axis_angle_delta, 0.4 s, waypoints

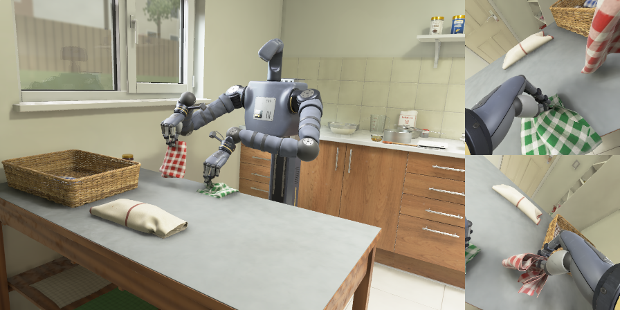R 595 -131 188, 9 1 -100, 98 18 9, 0, tips 14 37 125, 23 49 125, 6 52 127, -10 43 56, -22 42 51. L 546 45 52, 5 -17 -98, -99 -12 -3, 0, tips 13 -40 125, 24 -49 125, 7 -53 127, -10 -43 56, -22 -42 51. Base. Camera 1557 1048 463, -74 -64 -21, -66 75 4

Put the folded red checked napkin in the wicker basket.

right position: 0.0 0.0 0.0; thumb: 0.6 4.3 -2.4; index: -0.6 -2.0 -1.0; middle: -0.3 -2.2 -1.4; ring: 0.0 0.0 0.0; little: 0.0 0.0 0.0
left position: 0.0 -1.6 -0.3; rotation: 0.61 0.09 -0.79 4.3; thumb: 0.7 -4.2 -2.3; index: -0.8 2.1 -1.0; middle: -0.3 2.2 -1.3; ring: 0.0 0.0 -0.1; little: 0.1 0.1 0.1
